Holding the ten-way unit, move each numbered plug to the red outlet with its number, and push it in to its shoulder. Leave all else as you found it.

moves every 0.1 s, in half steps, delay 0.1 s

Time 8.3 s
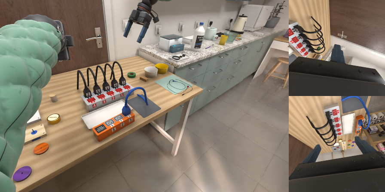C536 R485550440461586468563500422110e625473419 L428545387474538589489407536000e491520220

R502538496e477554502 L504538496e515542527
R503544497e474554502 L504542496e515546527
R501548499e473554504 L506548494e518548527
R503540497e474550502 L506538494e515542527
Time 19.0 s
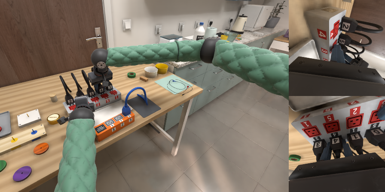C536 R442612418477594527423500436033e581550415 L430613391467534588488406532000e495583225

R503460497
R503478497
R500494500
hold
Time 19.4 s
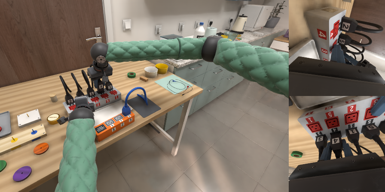C536 R443606418477593528423500436033e581548415 L430613391467534588488406532000e495582226

hold
L503536506
hold
hold
L501536504
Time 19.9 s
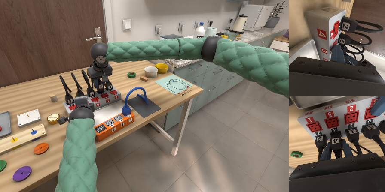C536 R443606418477593528423500436033e581549415 L430613391467534588488406532000e495582226

hold
R500500500
R499502501
hold
hold
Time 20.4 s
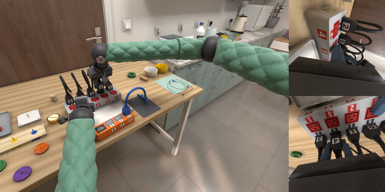C536 R443607418477593528423500436033e581549415 L430613391467534588488406532000e495582226

hold
R501478499 L501522504
R501452499 L501506501
R503424497 L501488499
R506400494 L500474494494504500500
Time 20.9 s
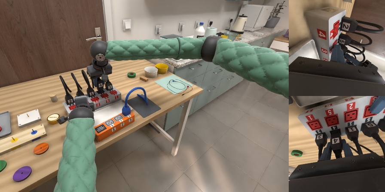C536 R442601419477593527423500436033e581547415 L430613391468536588487407534000e494581225

R506386492e484476498 L499470484497512500500
R500388483 L496478470500516500500
R477406467500496500500 L491486464500518500500
R450434451500492500500 L489492469500520500500
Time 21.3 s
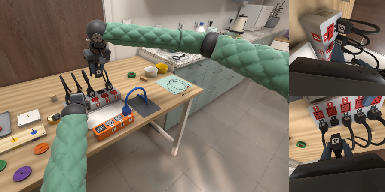C536 R442579417477593527423500436033e578543415 L428610388475537589490407536000e490576221

R429468441501490499500 L489498471500522500500
R421490435501490499500 L491502473500522500500
R419498430501490501500 L488498473500520500500
R426500429500488503500e416510464 L491494473501520501500
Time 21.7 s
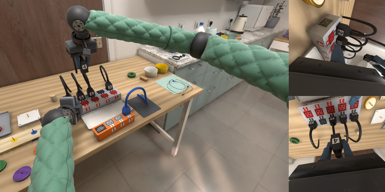C536 R426574404476594526428501430033e561544409 L424610383490538592495408538000e493583221

R441518429501490501500 L491492470501520501500
R459540431501492501500 L489494469500520500500
R487568446500494500500 L488496470500520500500
R512588461 L489498474500520500500
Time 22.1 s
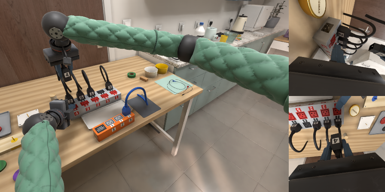C536 R415580390474593524433501426033e552548405 L421610377504538593501407538000e494584223

R522594474 L495504480500514500500e516470554
R519588482 L499510487500508500500e516470546
R512570486499504501500e494524494 L499508487e515476541
R506546492500510500500 L500506492e518478541
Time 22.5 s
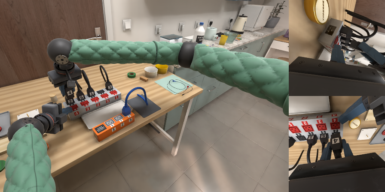C536 R418600385474594524433500425033e555553405 L420612374512538592504407537000e494581225

R503522494501514501500 L503504494e513474540
R504518496501514501500 L504506496e512470538
R503512500500514500500 Le513474540
R501510501500514500500 L503504494499500501500
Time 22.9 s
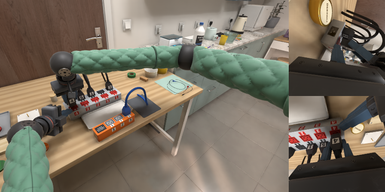C536 R418606384476593526427500432033e553555405 L419613374512537592504407536000e493578225

R500508500500510500500
R501500499
L504504496
hold
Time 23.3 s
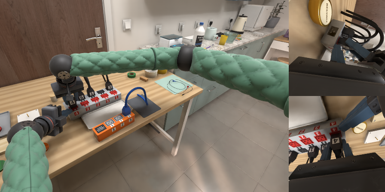C536 R418608384477593528423500436033e553555404 L419613374512536592505407536000e493578225

hold
hold
hold
R502494496
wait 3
R504494496
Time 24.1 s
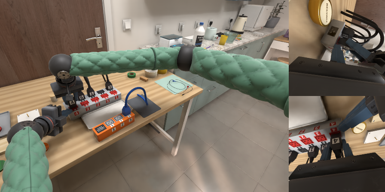C536 R418608384477593528423500436033e553555404 L419613374512536592505407536000e493578225

R506494492
hold
R503498497
R501504499
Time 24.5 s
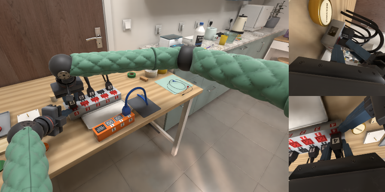C536 R419608383477593528423500436033e553555404 L419613374512536592505407536000e493578225

R501510499
R501512499
R503516497
R502518496
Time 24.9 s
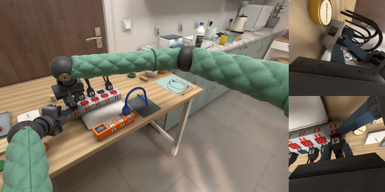C536 R419610384477593528423500436033e553556404 L419613374512536592505407536000e493578225

R503524497
R503530497
R503536497
R502538496
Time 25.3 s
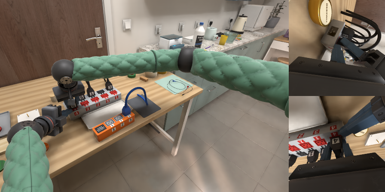C536 R419613384476593529423500437033e553558404 L419613374512536592505407536000e494578226

R502532496
R503520497
R503506497
R503498497
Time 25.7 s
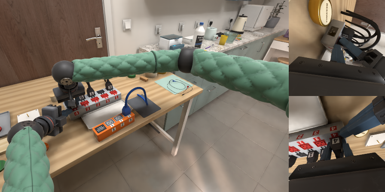C536 R419613384476593529423500437033e553558404 L419613374512536592505407536000e494578226

R502492496
R503490494
hold
hold
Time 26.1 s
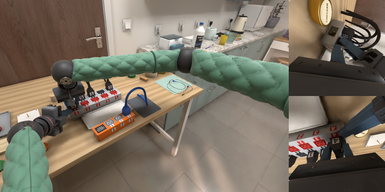C536 R419613384477593528423500436033e553558404 L419613374512536592505407536000e493578225

R503494497500500500500
hold
hold
hold
R501496499500500500500
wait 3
R501496499500500500510
hold
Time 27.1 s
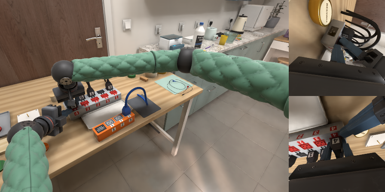C536 R419613384477593528423500436033e553558404 L419613374512536592505407536000e493578225

hold
hold
hold
Le513482534
hold
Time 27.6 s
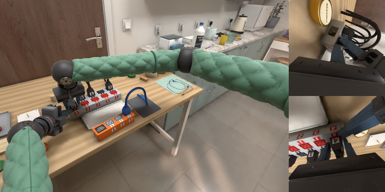C536 R419613384477593529423500436043e553558404 L419613374512536592505407536000e493578225

L504502496e512478533
R506486494 L506494494e508476526
R512466486499500499500 L507480493
R524442482 L517472500500496500500
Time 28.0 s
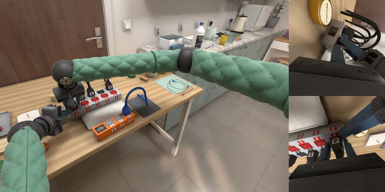C536 R419611383477593528423500436043e554557404 L419613374512537592504407536000e491575223

R541424482 L534474512506490500500
R559430504 L545482524511486500500
R571458531 L547488529513486499500
R577482557 L536496532510486499500
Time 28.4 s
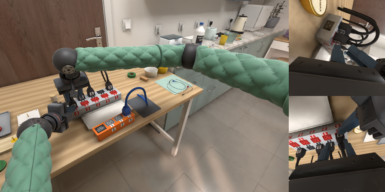C536 R429598383477593528423500436043e564552409 L426609378505532595502405532000e489579217

R571498568e569482525 L518500530506486500500
R542508573 L504502527504486502500
R500516575 L497506520501488501500
R475526560 L500508511
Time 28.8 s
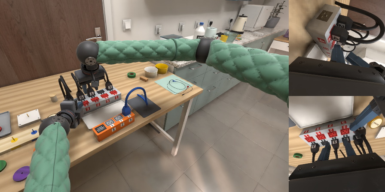C536 R440599398477593528423500436043e575549413 L429611384496528596499404528000e492580220

R472530540500500500500 L500506503500498500500
R481530526 L503506497
R488528517 L504504496
R491528511 L506508497e522508534
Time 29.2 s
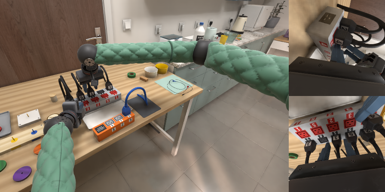C536 R434606407478593528423500436043e572552412 L428613386494528596498404528000e493581222

R493530510 L504516499500500500500
R494524506 L504524502
R497512503 L504534502
L504536502
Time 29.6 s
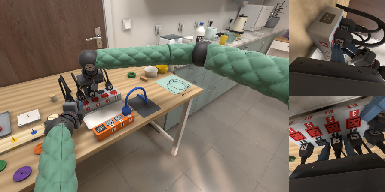C536 R433612409477593528423500436043e571553412 L428613386494525597499403525000e495583224

L504538502
hold
hold
R499498499
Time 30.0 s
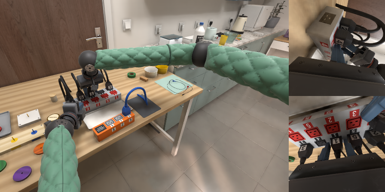C536 R433612409477593528423500436043e570554412 L428613386494523597499403523000e496585224

R500496500500500500477
R500496500
hold
hold
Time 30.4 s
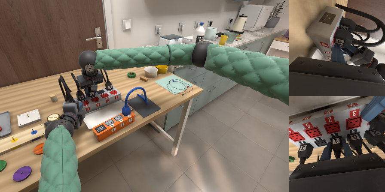C536 R433612409477593528423500436033e570554411 L428613386494523597499403523000e496585224

hold
R500490500
R500486500
R500480500 L504538504
R500474500
R501468499
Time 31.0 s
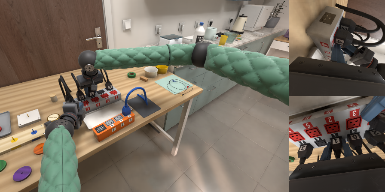C536 R433612409478594527423500436033e570554411 L428613386494523597499403523000e495585224

R500462497
R500460497 L503538503
R501470499
R501484499
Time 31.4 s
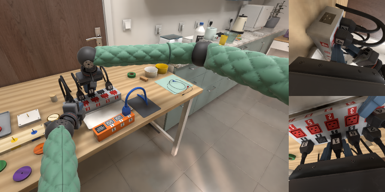C536 R433606409477593528423500436033e570552412 L428613386494523597499403523000e496585225

R500496500 L504538504
hold
R500504500
hold
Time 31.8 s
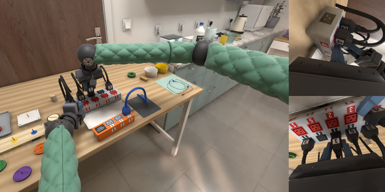C536 R433606409477593528423500436033e570553412 L428613386494523597499403523000e496585224

R501494499
R501476499
R501452499e490486498
R503424497501500501500
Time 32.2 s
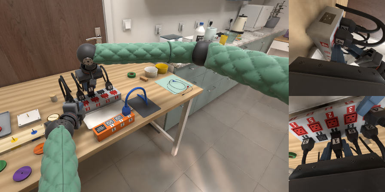C536 R433603409477593528423500436033e570551412 L428613386494523597499403523000e496585224

R503402497
R503396497501500501500
R510400502
R529412516501494501500
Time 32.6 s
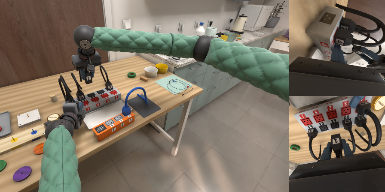C536 R433583408476593528423500436033e570546412 L428613386494523597499403523000e496585225

R553432535501488501500
R572462552500486500500
R581492555500484500500
R578524541500486500500 L504538504
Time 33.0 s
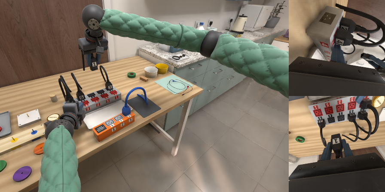C536 R446572417474593527429500430033e586542417 L428613386494523597499403523000e496585225

R570550521500488500500
R551574495
R532586481 L503538503
R519592476
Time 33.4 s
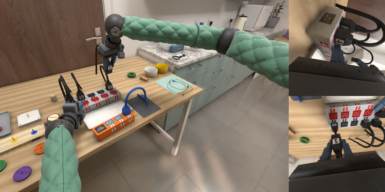C536 R458584420471593525434500425033e600540419 L428613386494523597499403523000e496585225

R514588483
R510564490500504500500 L503538503
R506544494500510500500
R502526496500514500500
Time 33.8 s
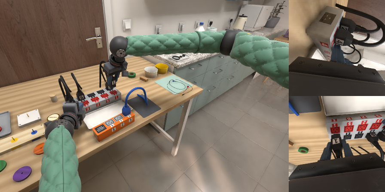C536 R461601417472593526432500427033e601542419 L428613386494523597499403523000e496585225

R500516497500514500500
R500512500500516500500 L504538504
R500510500500514500500
R501506499500508500500
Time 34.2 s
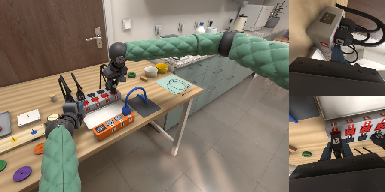C536 R461605417476593528424500435033e599543419 L428613386494523597499403523000e496585225

hold
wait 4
R500498500
hold
hold
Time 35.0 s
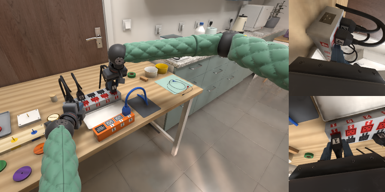C536 R461606417476593529423500436033e599543419 L428613386494523597499403523000e496585225

R500500500
R500502503
R498504504
R499504501
R500502500
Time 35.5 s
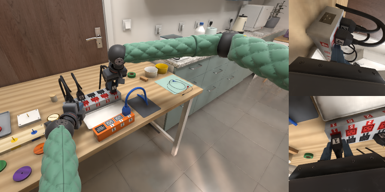C536 R461607417476593529423500436033e598544419 L428613386494523597499403523000e496585225

R501504499
R501510499
R500514500
R499518501
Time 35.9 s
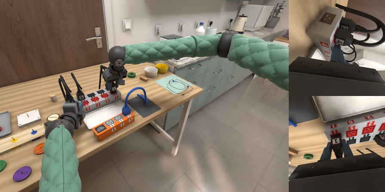C536 R461609417476593529423500436033e598544418 L428613386494523597499403523000e496585225

R501520501
R501530501e492502500
R500534503
R499540501
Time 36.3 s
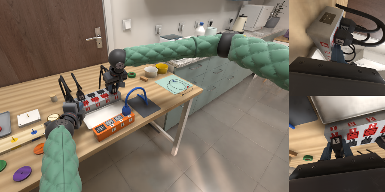C536 R461611417475592529423500436033e598544418 L428613386494523597499403523000e497585226

R500542503
hold
R500524503
R500510503
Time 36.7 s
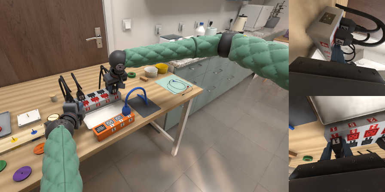C536 R461612417475592530423500436033e598544418 L428613386494523597499403523000e497585226

R500502503
R500496500
R500494500
hold
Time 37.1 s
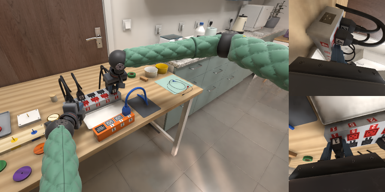C536 R461612417476593529423500436033e598544418 L428613386494523597499403523000e496585225

hold
R501496499
hold
hold
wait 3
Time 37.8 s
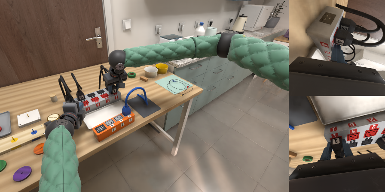C536 R461612417476593529423500436033e598544418 L428613386494523597499403523000e496585225

hold
hold
R501498499500500500510
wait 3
R501494499
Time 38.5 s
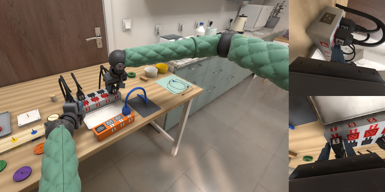C536 R461612417476593529423500436043e598544418 L428613386494523597499403523000e496585225

R506476494
R507456485
R498438466
R481434449
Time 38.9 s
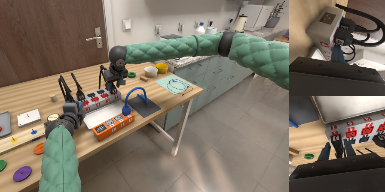C536 R462604414476593529423500436043e599543419 L428613386494523597499403523000e496585225

R453456437499500499500 L503538503
R432482432
R419496430
R418498435499500499500
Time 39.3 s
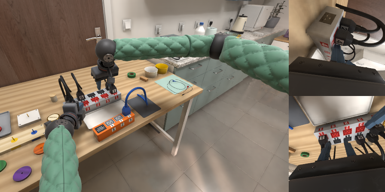C536 R449598400477593528423500436043e584548416 L428613386494523597499403523000e496585225

R414502442496500501500e404526473
R413506461494500506500e416520473 L504538504
R419516503488500514500
R437528538487500518500
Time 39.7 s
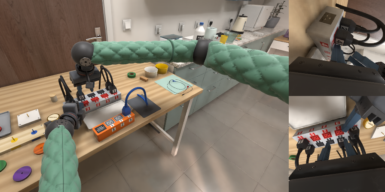C536 R430600392473593523423494436043e568552411 L428613386494523597499403523000e496585225

R459534544490500515500
R472538532494500508500 L506538506
R483538519
R487536512503500500500 L503538503
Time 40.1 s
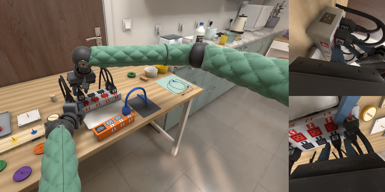C536 R423608399467593518424485437043e566555410 L428613386494523597499403523000e496585224

R493522507504500499500
R498510504504500496500
R501502501504500496500
R501500499504500496500
